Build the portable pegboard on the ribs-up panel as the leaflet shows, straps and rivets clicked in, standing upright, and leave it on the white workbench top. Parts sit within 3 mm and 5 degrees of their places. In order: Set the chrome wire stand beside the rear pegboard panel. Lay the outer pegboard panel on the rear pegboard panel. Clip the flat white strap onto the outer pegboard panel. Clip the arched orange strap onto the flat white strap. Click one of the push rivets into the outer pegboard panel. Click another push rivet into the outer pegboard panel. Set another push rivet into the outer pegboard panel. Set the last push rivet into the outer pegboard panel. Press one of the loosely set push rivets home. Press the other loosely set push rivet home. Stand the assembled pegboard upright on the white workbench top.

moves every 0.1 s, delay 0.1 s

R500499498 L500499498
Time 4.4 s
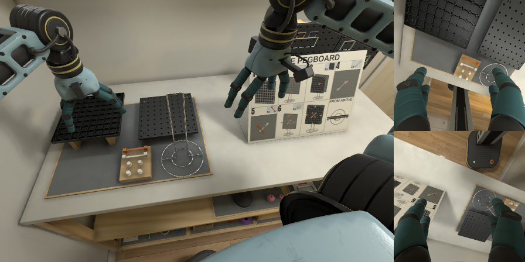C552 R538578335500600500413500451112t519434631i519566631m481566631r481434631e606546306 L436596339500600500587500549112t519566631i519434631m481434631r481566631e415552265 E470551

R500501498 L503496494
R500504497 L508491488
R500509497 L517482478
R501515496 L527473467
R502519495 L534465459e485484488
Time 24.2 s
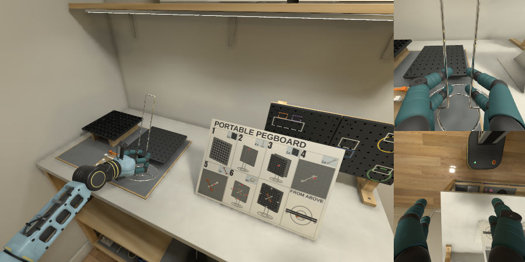C535 R604601264500600500407500536112t519434631i519566631m481566631r481434631e625561192 L451628388542544579588501453022t519519631i519481630m481481630r481519630e405611271 E521534

L515489492477500513500
L515491491477501512500
L516493490477501512500
L516494490477501512500
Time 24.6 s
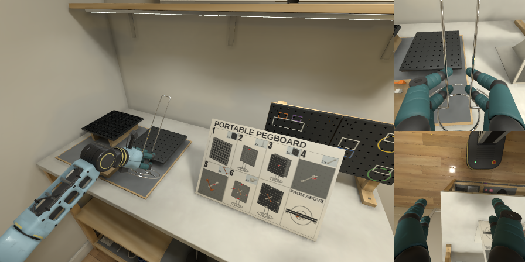C535 R604601264500600500407500536112t519434631i519566631m481566631r481434631e625561192 L456626385535567566588502452022t519519631i519481630m481481630r481519630e405606281 E521534

L516494490477501513500
L516494491477501513500
L516495491477502512500
L517495491478502512500
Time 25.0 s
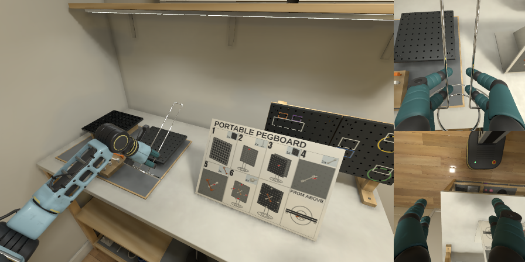C535 R604601264500600500407500536112t519434631i519566631m481566631r481434631e625561192 L461625382525584548587502451022t519519631i519480630m481481630r481519630e410602293 E521534

L517495491478502512500
L517494491478501512500
L517494491478501512500
L516495491479501512500
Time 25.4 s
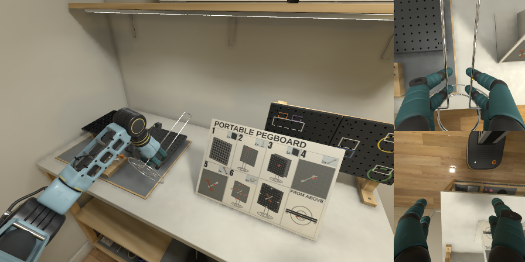C535 R604601264500600500407500536112t519434631i519566631m481566631r481434631e625561192 L466624379514596526586501449022t519519631i519480630m481481630r481519630e419598304 E521534

L515496492481501511500e533480525
L512496493485501508500e524481520
L508496495490501506500e515483514
L504497496
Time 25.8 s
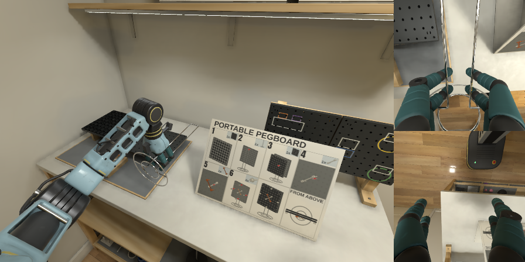C535 R604601264500600500407500536112t519434631i519566631m481566631r481434631e625562192 L470624376503600505586500448022t519519631i519480630m481481630r481519630e429593312 E521534

hold
hold
hold
hold
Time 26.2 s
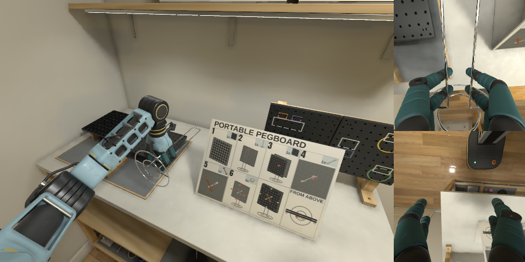C535 R604601264500600500407500536112t519434631i519566631m481566631r481434631e625562192 L472623376500600500585500448022t519519631i519480630m481481630r481519630e431590314 E521534

B501502500
B503508501
B506517502
B510527504
B514535505
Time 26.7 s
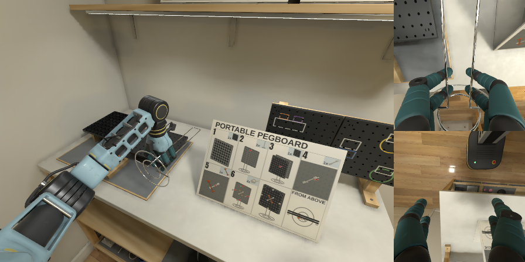C535 R603601264499600500407499536112t519434631i519566631m481566631r481434631e623562193 L471623376500600501585501448022t519519631i519480630m481481630r481519630e430590315 E521534

B517543507
B519551507
B521557508
B523561509
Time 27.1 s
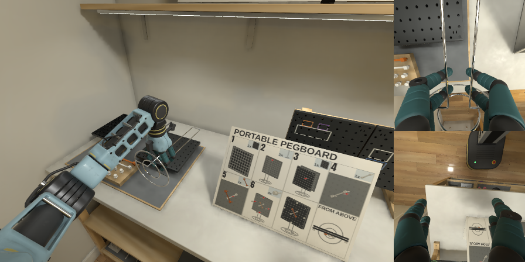C535 R604601264500600500407500536112t519434631i519566631m481566631r481434631e624561192 L471623376500600500585500448022t519519631i519480630m481481630r481519630e430590314 E521534

B524565510
B525568510
B526569509
B526568510
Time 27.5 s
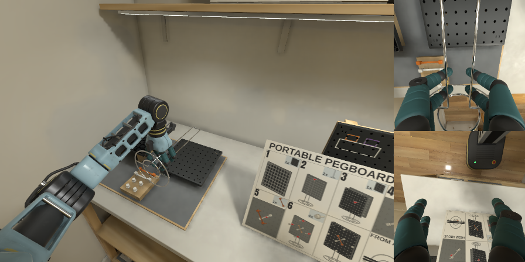C535 R604601264500600500407500536112t519434631i519566631m481566631r481434631e625562192 L471623376500600501585500448022t519519631i519480630m481481630r481519630e431590314 E521534

B525567510
B523564509
B522559508
B520553508
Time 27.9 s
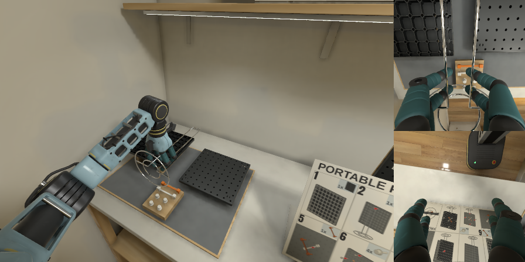C535 R604601263500600500407500536112t519434631i519566631m481566631r481434631e625562191 L472623375500600500585500448022t519519631i519480630m481481630r481519630e431590313 E521534

B518547507
B515540506
B512532504
B509523503
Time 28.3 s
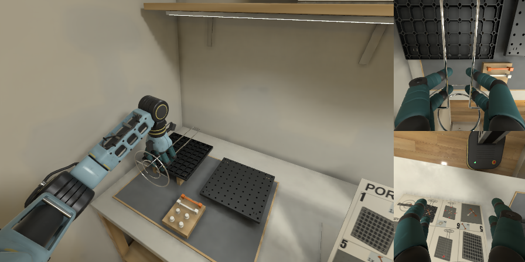C535 R604601263500600500407500536112t519434631i519566631m481566631r481434631e626562191 L472623375500600500585500448022t519519631i519480630m481481630r481519630e432590313 E521534

B505513502
hold
hold
hold
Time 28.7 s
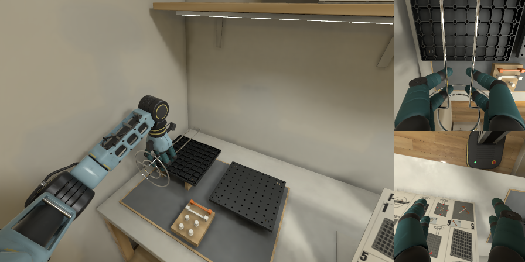C535 R604601263500600500407500536112t519434631i519566631m481566631r481434631e626562190 L472623375500600500585500448022t519519631i519480630m481481630r481519630e432590313 E521534

hold
hold
hold
hold
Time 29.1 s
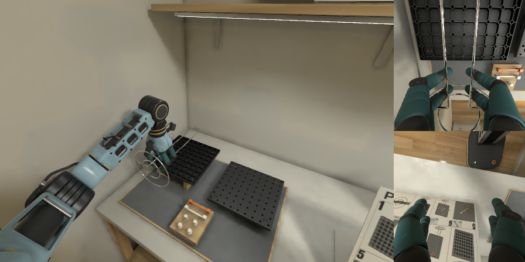C535 R604601264500600500407500536112t519434631i519566631m481566631r481434631e625562192 L471623376500600500585500448022t519519631i519480630m481481630r481519630e431590314 E521534

L500499498500500500500
hold
L499499499
hold
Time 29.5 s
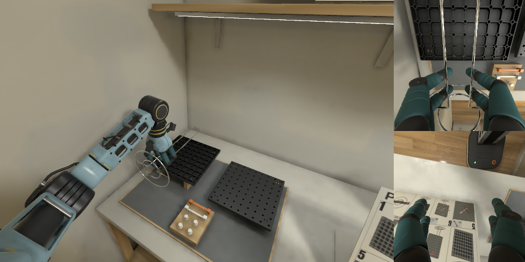C535 R604601264500600500407500536112t519434631i519566631m481566631r481434631e625562192 L471623376500600500585500448022t519519631i519480630m481481630r481519630e431590314 E521534

hold
hold
hold
L500503495501500499500
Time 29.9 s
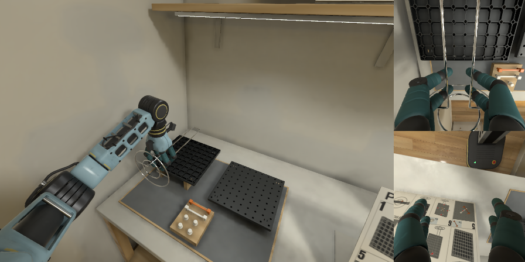C535 R604601264500600500407500536112t519434631i519566631m481566631r481434631e625562192 L471623376500600500585500448022t519519631i519480630m481481630r481519630e431590314 E521534

L501509491502500499500e490504495
L501518487503500498500e484506491
L502524486503500498500e483508489
L501528488
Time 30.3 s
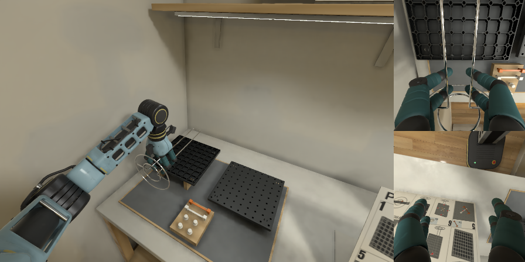C535 R604601264500600500407500536112t519434631i519566631m481566631r481434631e625562192 L472626374501600502585501448022t519519631i519480630m481481630r481519630e429591313 E521534

L501528491502500499500
L500524495
L500518497
L499512498
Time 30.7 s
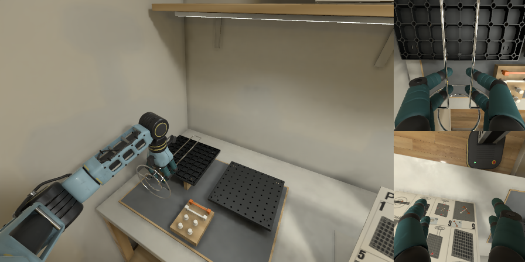C535 R604601264500600500407500536112t519434631i519566631m481566631r481434631e625562192 L472635371502600504585501448022t519519631i519480630m481481630r481519630e425594310 E521534

L499506499
L499503499
hold
L500500499
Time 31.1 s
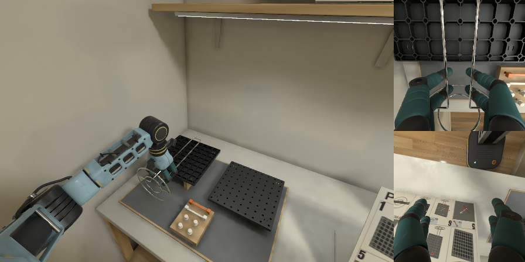C535 R604601264500600500407500536112t519434631i519566631m481566631r481434631e625562192 L472637371502600504585501448022t519519631i519480630m481481630r481519630e425595309 E521534

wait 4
L499498498
hold
hold
hold
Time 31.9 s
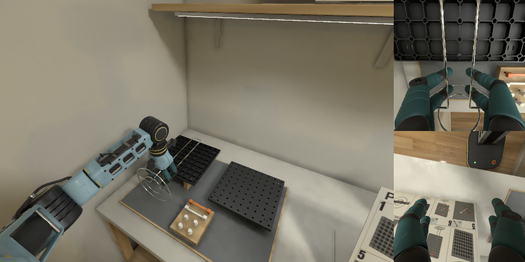C535 R604601264500600500407500536112t519434631i519566631m481566631r481434631e625562192 L472637371502600504585501448022t519519631i519480630m481481630r481519630e425595309 E521534

hold
L500501499499500500500
L500504499
L500507499498500501500
L500509499498500501500
L499509499498500502500
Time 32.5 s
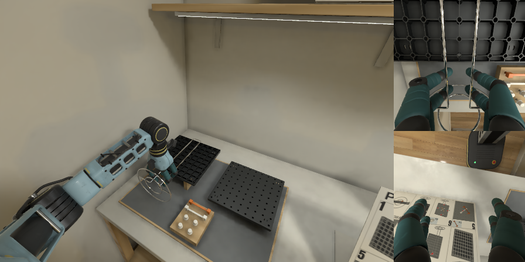C535 R604601264500600500407500536112t519434631i519566631m481566631r481434631e625562192 L472638371502600503585500448022t519519631i519480630m481481630r481519630e425596309 E521534

L499508499
L499506499
L500504499
L500502499
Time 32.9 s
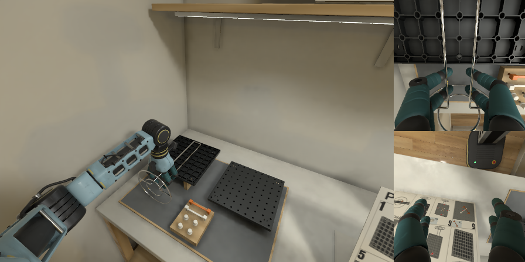C535 R604601264500600500407500536112t519434631i519566631m481566631r481434631e625562192 L472641371500600501585501448022t519519631i519480630m481481630r481519630e427596309 E521534

hold
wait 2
Lt500497499i500504499m500503499r500497499
Lt500499500i500501500m500501500r500499500
Lt500501500i500499500m500499500r500501500
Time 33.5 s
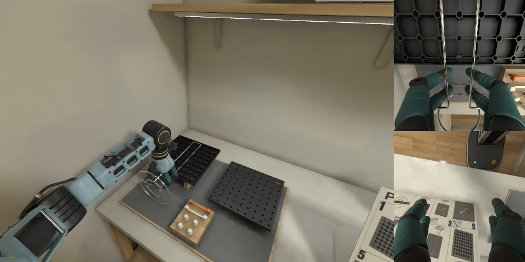C535 R604601264500600500407500536112t519434631i519566631m481566631r481434631e625562192 L472642371500600501585501448022t519518630i519480630m481480630r481519630e427596309 E521534

L499500499t500504500i500497500m500497500r500503500
Lt500505500i500495500m500495500r500505500
Lt500516500i500484500m500484500r500516500
Li500487500m500487500
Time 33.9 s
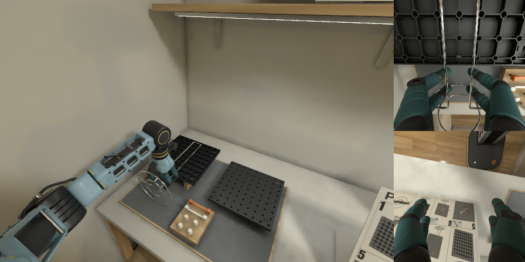C535 R604601264500600500407500536112t519434631i519566631m481566631r481434631e625562192 L472642371500600501585501448031t519523631i519476631m481476630r481523630e427596309 E521534

Li500491500m500491500
Lt500503500r500505500
hold
L500499499
L500495499
L500489499
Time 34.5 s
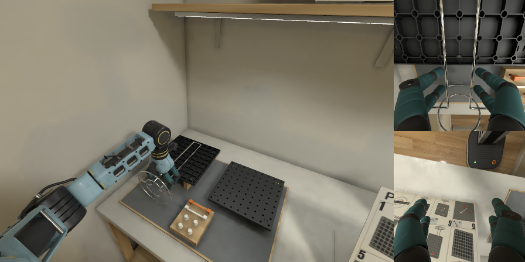C535 R604601264500600500407500536112t519434631i519566631m481566631r481434631e625562192 L472642371500600501585501448055t519536631i519465631m481465631r481536631e427596309 E521534

L499479499
L499469500
L499460500
L499454500e499481511
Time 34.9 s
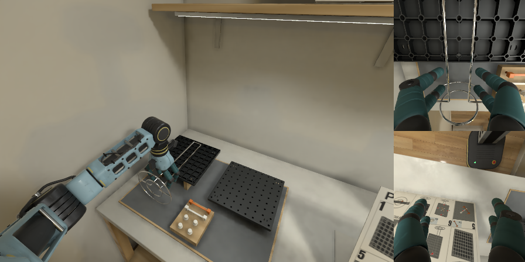C535 R604601264500600500407500536112t519434631i519566631m481566631r481434631e625562192 L472637371500600502585501448055t519536631i519465631m481465631r481536631e427595310 E521534

L499458499e497478511
L499466499e495477510
L499478498e497483507
L499488499
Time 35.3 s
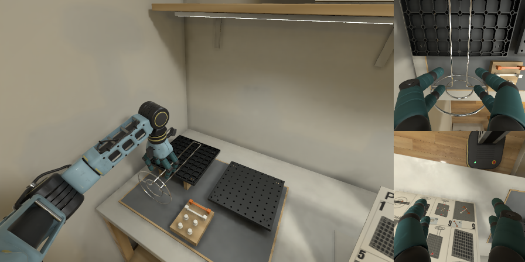C535 R604601264500600500407500536112t519434631i519566631m481566631r481434631e625562192 L472624371500600502585501448055t519536631i519465631m481465631r481536631e426589313 E521534

hold
hold
hold
hold
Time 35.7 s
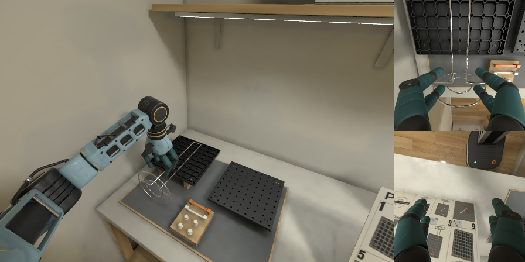C535 R604601264500600500407500536112t519434631i519566631m481566631r481434631e625562192 L472622371500600501585501448055t519536631i519465631m481465631r481536631e425587313 E521534

R494500503t500512500i500488500m500488500r500512500 L504499498t500512500i500488500m500488500r500512500
R488501509501501501500 L509499497499500499500t500524500i500476500m500476500r500524500e504497503
R478502518502502502500t500511499i500489499m500489499r500511499 L518498496499500498500t500526500i500473500m500473500r500526500e507494506
R469503526503502503500t500510499i500490499m500490499r500510499e505472529 L525497495i500481500m500481500
R459504535504503505500t500512500i500489500m500489500r500511500e504468541 L533496494500500497500
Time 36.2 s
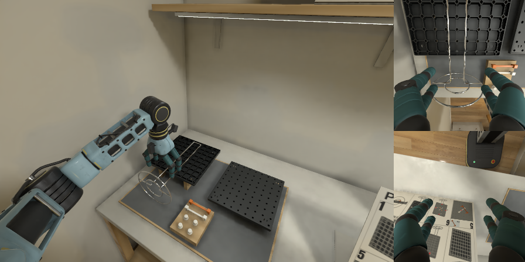C535 R601601266499600500407499537092t519446631i519554631m481554631r481446631e626558194 L475621371500600501585500448096t519557631i519445632m481445631r481555631e426586314 E521534

R453506542504503506500t500513500i500488500m500488500r500512500 L538496492499500497500t500501500
R450507548505503507500t500511500i500488500m500488500r500512500 L542496492499500497500
R451508551505503507500t500505500i500495500m500495500r500505500 L544496491499500497500
R454508553506504507500t500503500i500495500m500495500r500505500 L544496491500500496500
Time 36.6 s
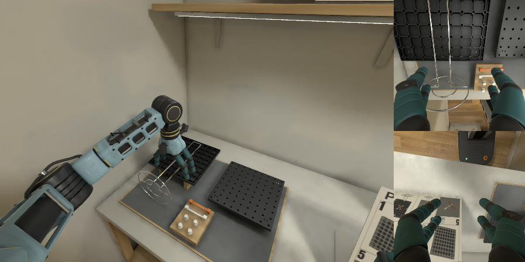C535 R589603278495600503409494540064t519461631i519541631m481541631r481459631e627547208 L485620369503600500585497448112t519564631i519436631m481436631r481564631e432586316 E521534

R457509555506504507500t500503500i500495500m500495500r500505500 L544495491500500496500
R461511558506504507500t500510499i500485498m500485498r500515498 L544495491499500496500
R465512560506504507500t500504500i500495500m500495500r500505500 L544495491499500496500
R470513563506504507500t500497500i500502500m500502500r500498500 L545495491
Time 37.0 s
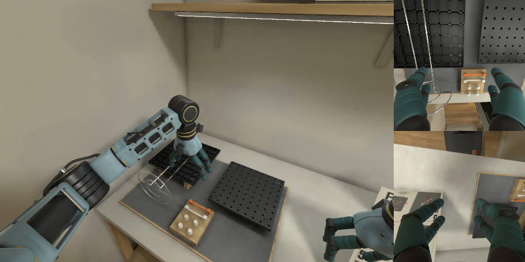C535 R576606295490599508411487543051t519467631i519534631m481534631r481466631e623540226 L499619366507600500585494448112t519564631i519436631m481436631r481564631e440586318 E521534

R474513565506504507500e477501553 L544495491500500497500
R478514566506504507500 L543496491500500497500
R481514566506503506500 L542496491500500496500
R485516564506503506500 L540498492500500496500
